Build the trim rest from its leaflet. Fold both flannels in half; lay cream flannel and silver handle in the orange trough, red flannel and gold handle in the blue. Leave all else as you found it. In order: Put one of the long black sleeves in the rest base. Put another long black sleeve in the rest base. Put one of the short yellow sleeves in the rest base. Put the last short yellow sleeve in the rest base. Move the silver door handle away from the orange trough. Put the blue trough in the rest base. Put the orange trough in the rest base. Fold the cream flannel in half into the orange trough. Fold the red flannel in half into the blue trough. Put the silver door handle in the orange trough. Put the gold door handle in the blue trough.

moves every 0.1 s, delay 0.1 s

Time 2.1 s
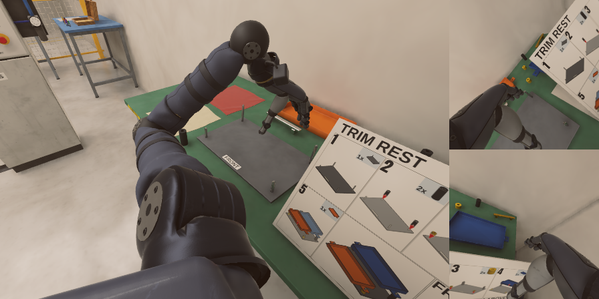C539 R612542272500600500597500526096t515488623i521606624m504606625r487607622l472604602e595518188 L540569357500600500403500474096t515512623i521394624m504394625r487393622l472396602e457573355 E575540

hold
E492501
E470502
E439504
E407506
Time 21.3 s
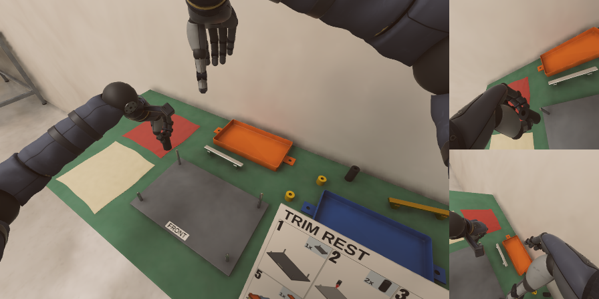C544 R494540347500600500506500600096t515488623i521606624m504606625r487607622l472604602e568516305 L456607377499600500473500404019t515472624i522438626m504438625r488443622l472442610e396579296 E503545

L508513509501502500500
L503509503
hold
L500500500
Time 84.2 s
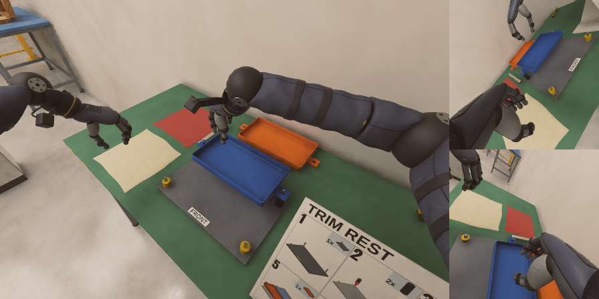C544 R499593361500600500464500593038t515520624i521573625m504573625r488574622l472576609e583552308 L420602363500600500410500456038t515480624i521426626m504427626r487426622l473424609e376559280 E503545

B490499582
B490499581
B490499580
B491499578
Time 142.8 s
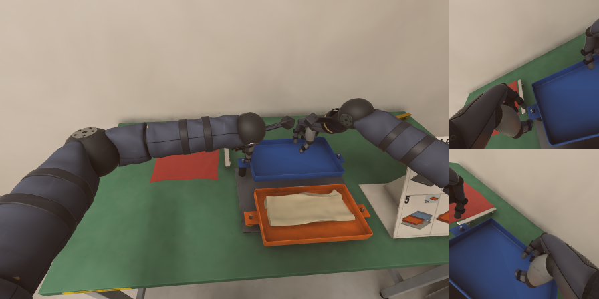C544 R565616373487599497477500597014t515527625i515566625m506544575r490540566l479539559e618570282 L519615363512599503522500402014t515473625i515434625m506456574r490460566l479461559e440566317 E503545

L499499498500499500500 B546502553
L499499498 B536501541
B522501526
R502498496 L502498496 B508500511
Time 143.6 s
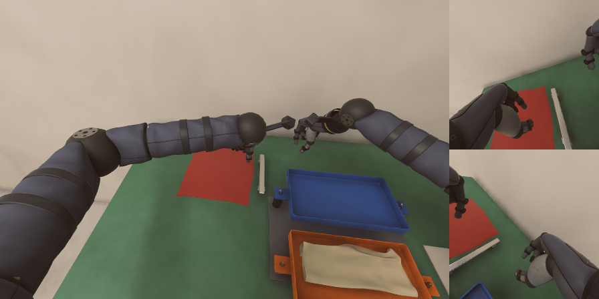C544 R565615374488599498477499597014t515527625i515566625m506544575r490540566l479539559e618570283 L520615364512599503522500402014t515473625i515434625m506456574r490460566l479461559e440566319 E503545

hold
L500500501
hold
hold
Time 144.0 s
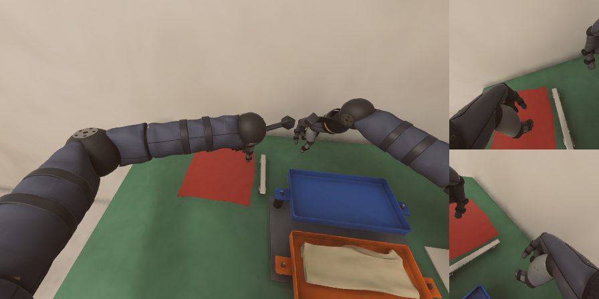C544 R565616373488599497477500597014t515527625i515566625m506544575r490540566l479539559e619570281 L520616363512599502522500402014t515473625i515434625m506456574r490460566l479461559e440566317 E503545

hold
Rt500495499i500505500 L489506511500503500500t500504500i500495500
Rt500487499i500513500 L478511521500506500500t500513500i500487500
Ri500513500 L469513528500508500500i500487500
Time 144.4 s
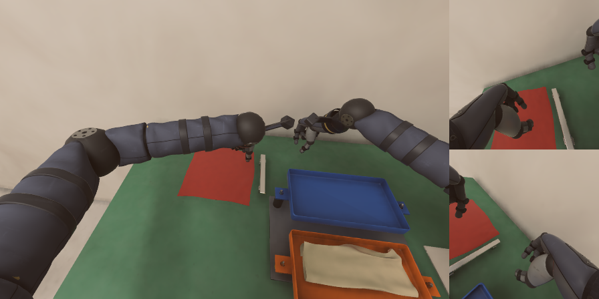C544 R565615373488599498477500597015t515526625i515567625m506544575r490540566l479539559e618570282 L518616365512599503520500402014t515474625i515433625m506456574r490460566l479461559e438567317 E503545

L464514532500509500500
L461517535500510499500e473502494
R498501501 L459519537500511499500e476502494
R488506507500504500500 L459518538500511500500e482503494
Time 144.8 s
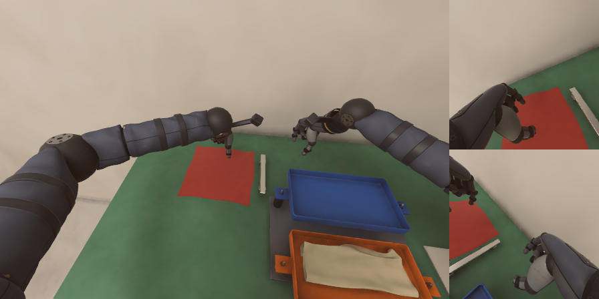C544 R565615373488599498477500597033t514514624i515580625m506544575r490540566l479539559e619570282 L503623379512599500506500400033t515486625i515420625m506456574r490460566l479461559e428568315 E503545

R475512513500508500500 L460518537500511500500e488504495
R464517518500510500500 L463516533501510499500e493504497
R457520521500512500500 L468514528501508499500
R454522522500514499500 L475510523501506500500
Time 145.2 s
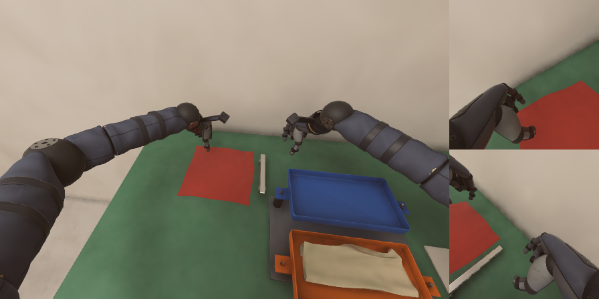C544 R555620379487599499487500599033t514514624i515580625m506544575r490540566l479539559e611573289 L486631395512599498490499401033t515486625i515420625m506456574r490460566l479461559e422570313 E503545

R454523523500514499500 L482508516500505500500
R457521521500513500500 L491504508
R463518518500511500500 L497501503
R471513514501509499500
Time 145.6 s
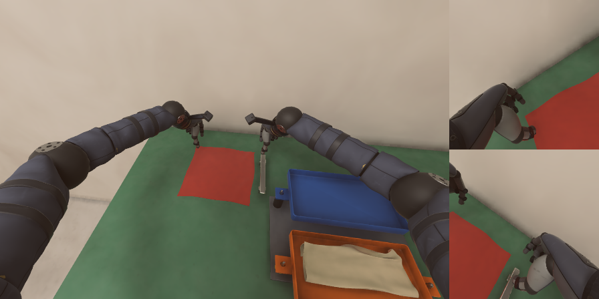C544 R536630389487599500508501600033t514514624i515580625m506544575r490540566l479539559e590579300 L478634402512599497482499402033t515486625i515420625m506456574r490460566l479461559e424571313 E503545

R478510510501507499500
R488506505
R497502502
hold
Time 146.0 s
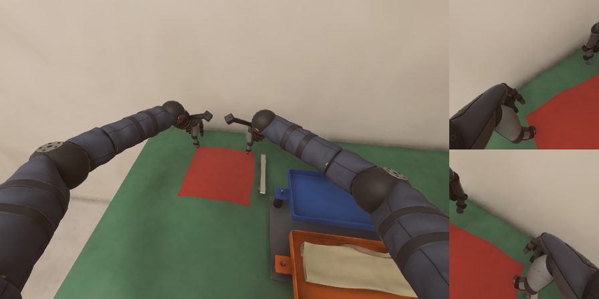C544 R526634394488599502517500598033t514514624i515580625m506544575r490540566l479539559e577581304 L478634402512599497483500402033t515486625i515420625m506456574r490460566l479461559e424571313 E503545

hold
hold
hold
R500507498e502500499 L501508498
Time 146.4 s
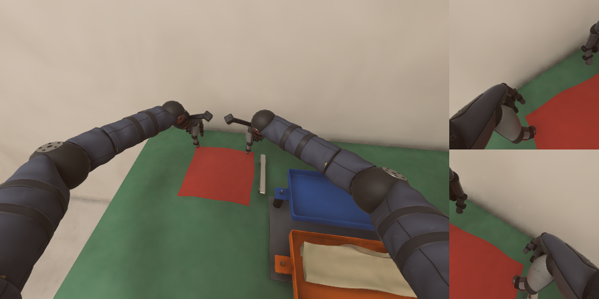C544 R526634394488599502517500598033t514514624i515580625m506544575r490540566l479539559e577581304 L478634402512599497483500402033t515486625i515420625m506456574r490460566l479461559e424571313 E503545

R501515496500500501500 L501516496501500501500
R501519497 L501520497
R501520499 L500519499
R500517500 L500516499
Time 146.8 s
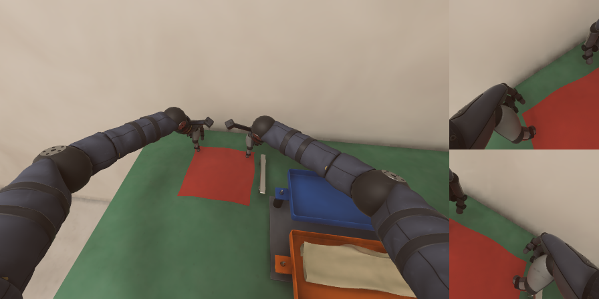C544 R526640393487599502517500598033t514514624i515580625m506544575r490540566l479539559e577582303 L478640401511599498483500402033t515486625i515420625m506456574r490460566l479461559e424574313 E503545

R500512500 L500512499
R499505500 L500506500
hold
R500500499 L500500500
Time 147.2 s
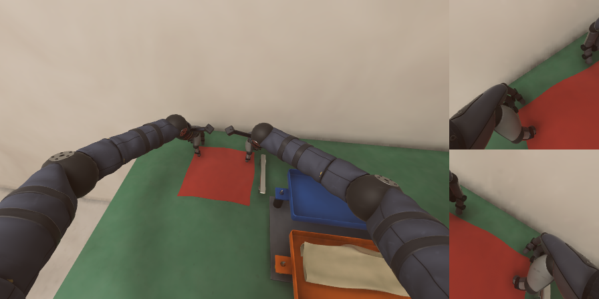C544 R526645393487599502517500598033t514514624i515580625m506544575r490540566l479539559e575585303 L478645401511599498483500402033t515486625i515420625m506456574r490460566l479461559e426577312 E503545

hold
hold
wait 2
R500501500 L500501499
hold
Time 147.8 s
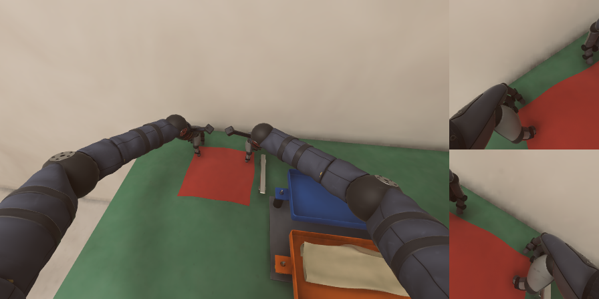C544 R526645393487599502517500598033t514514624i515580625m506544575r490540566l479539559e575585303 L478645401511599498483500402033t515486625i515420625m506456574r490460566l479461559e426577312 E503545

R499501500 L500501500
R499501500
R500501500 L501501500
R500501500
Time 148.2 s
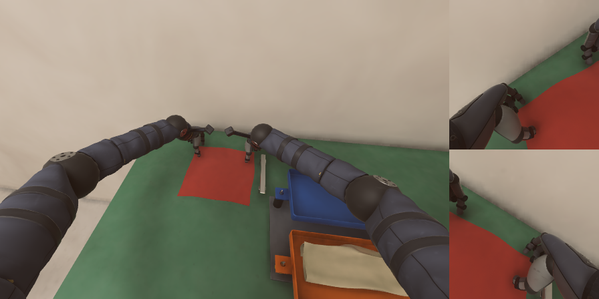C544 R526646393487599502517500598033t514514624i515580625m506544575r490540566l479539559e575585303 L478646401511599498483500402033t515486625i515420625m506456574r490460566l479461559e427577312 E503545

R500502500
L500501500
hold
R500502500
Rt501499501 L500502500t500500499
hold
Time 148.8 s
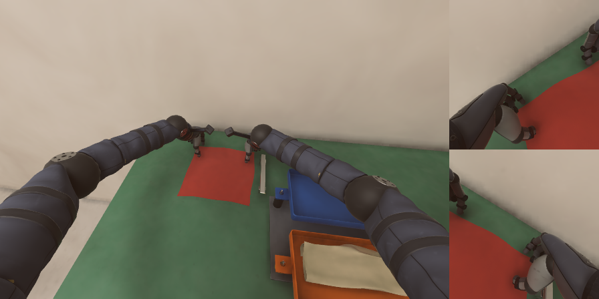C544 R526646393487599502517500598033t515514624i515580625m506544575r490540566l479539559e574585303 L478646401511599498483500402033t515486625i515420625m506456574r490460566l479461559e427577313 E503545

hold
R500503500 Lt501501500
L500501500
hold
hold
L500502500t501501501
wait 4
Lt501502500
hold
hold
Rt500504500i500495500 Lt500496500i500505500
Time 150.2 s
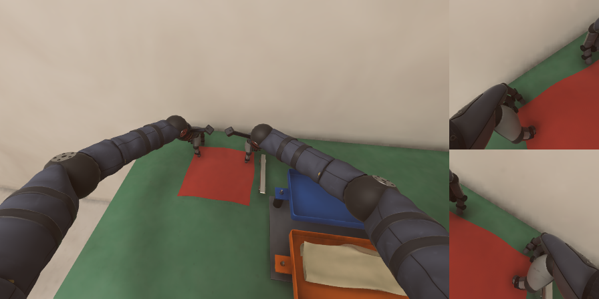C544 R526646393487599502517500599033t515514625i515580625m506544575r490540566l479539559e574585303 L478646401511599498483500402033t515486624i515420625m506456574r490460566l479461559e427577313 E503545

Rt500505500
Ri500495500 Lt500495500i500505500
Rt500505500i500495500 L500503501i500505500
Lt500495500i500505500
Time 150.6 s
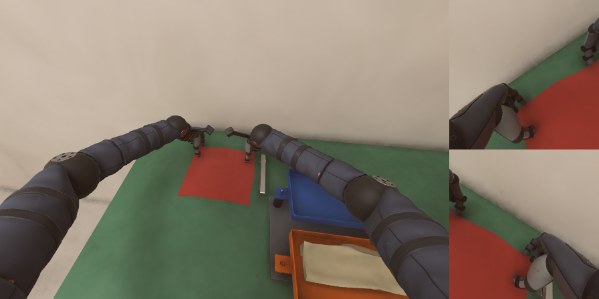C544 R526646393487599502517500599029t515515625i515575625m506544575r490540566l479539559e574585303 L478646401511599498483500402029t515484624i515425625m506456574r490460566l479461559e427578313 E503545

Rt501500500i500496500 Lt501500500i500505500
Ri500495500 Li500505500
Li500505500
Ri500495500 Li500505500
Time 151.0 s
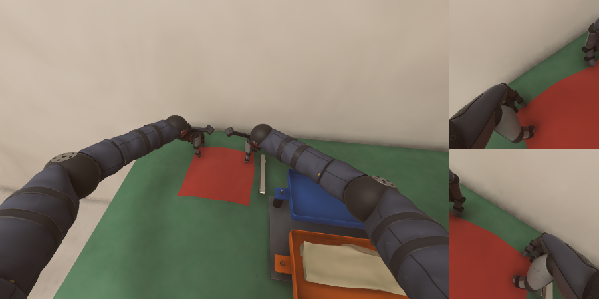C544 R526646393487599502517500599027t515515625i515571625m506544574r490540566l479539559e574585303 L478646401511599498483500402027t515485624i515431626m506456574r490460566l479461559e427577313 E503545

Ri500495500 L500502501t500499500i500506500
Ri500495500 Li500506500
R500504500t500501500i500495500 L500503501i500506500
Ri500494500 Li500507500
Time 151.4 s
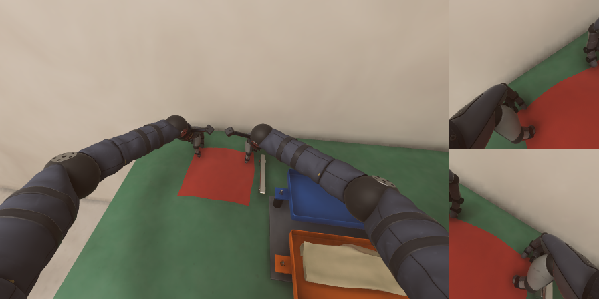C544 R526646393487599502517500599026t515514625i515567626m506544575r490540566l479539559e574585303 L478646401511599498483500402025t515486624i515436626m506456574r490460566l479461559e427577313 E503545

Ri500494500 Li501507500
Ri501492500 L500504500i501509499
R500504499i501491499 Li501510499
Ri501490499 Lt500495500i501507498
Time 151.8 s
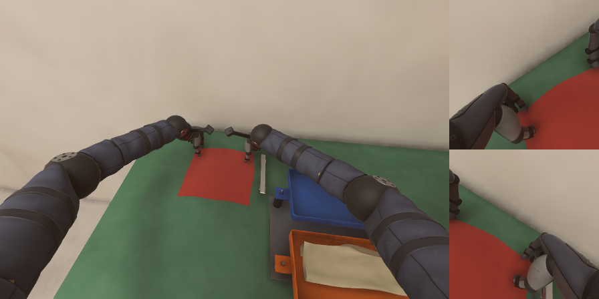C544 R526646393487599503517499598024t515515625i515564627m506544575r490540566l479539559e574585303 L478646402512599499483501402022t515485624i515440627m506456574r490460566l479461559e427578313 E503545

Rt500506500i501491498 Lt501490499i502512496m500500499r500500499l500500499
Rt501511499i502488497m500500498r500500498l500501499 Lt501485498i503516494m500500497r500500497l500500497
Rt501514498i502486495m500500497r500500497l501500497 Lt501485498i502510496l501500497
Rt501513498i502490496 Lt501485498i501505498m500500497r500500497
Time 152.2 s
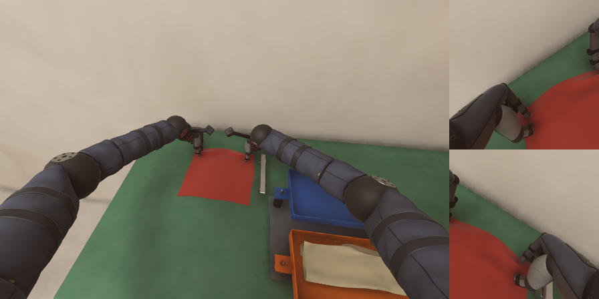C544 R526646393487599502517500598014t515519624i516553625m506544574r490540565l479539559e575585303 L478646401511599498483500402006t515478624i518458622m506456572r490460564l479461557e427578313 E503545

R501505502i501494498m500500497r500500497l501501497 Lt500489499i500501500m500500497r500500497l501499498
R501504502m500500497r500500497l501501497 Lt501489498m500500497l500500498
Rt501508499m500500497 Lt500489498i500501499m500500497r500500497l500500498
Rt500508499i500498500m500500497r500500497l500500498 Lt501490498m500500497r500500497l500500498
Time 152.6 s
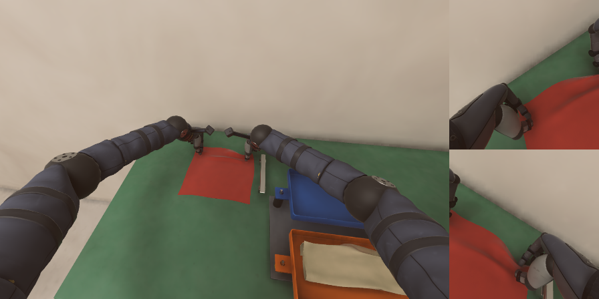C544 R526646393487599502517500599004t515525624i518545622m506544570r490540561l479540555e574585303 L478646401511599498483500402000t515471624i519460622m506456568r490460561l479460555e427578313 E503545

R500502502500500500500i500497500m500500497l500500498 L500502502t500497500i499495502m500500506r500500505l500501505
Rt500509499m500500497r500501497l500500498 Lt501493499i500499500m500501505r499499505l500500504
Rt501508498i501496499m500500497l500501498 L500502502500500500500t501489498i501504498m500500501r499499501l500500501
Rt501509498i501495498m500500497 Lm500500497r500500497
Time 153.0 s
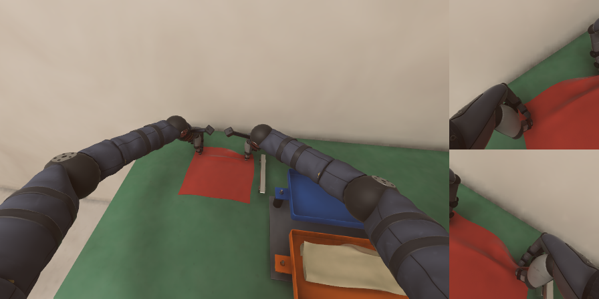C544 R525646393487599502517501599001t515528624i518544623m506544566r490540558l479540552e574585303 L478646401511599498483500402000t515471624i518458622m506457572r490460564l479461558e427578313 E503545

R501502501r499501499 Lr500500497
Rm500501498l500501499 Lm500500497r500500497l501499498
Rt501512497i501493497r500501499 Lt501489497i501507497m500500497l501499498
Rt501515496i502489495r500501499 Lt501485495i501510495m500500497r500499497l501499498
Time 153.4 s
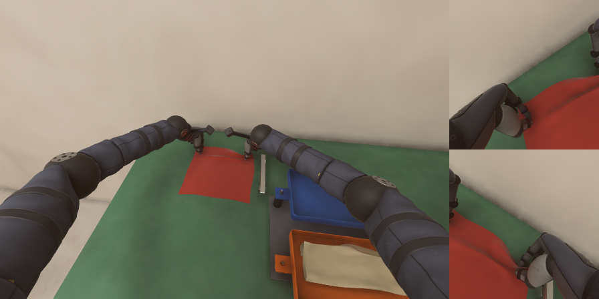C544 R526646393487599502517500599001t515528624i518544623m506545563r490541557l478541551e575585303 L478646401511599498483500402000t515469624i519458622m506456568r490460560l479460555e427578313 E503545

R500501501t501516496r500502499 L500501501i502511495m500500497l500500498
R500500500t502519495i503487494 L500499501t502483495r500499498l500500498
R500497500 L499497500m500499498r500499498l500499498
R500493499t501517496i502490495 L500493499m500499498
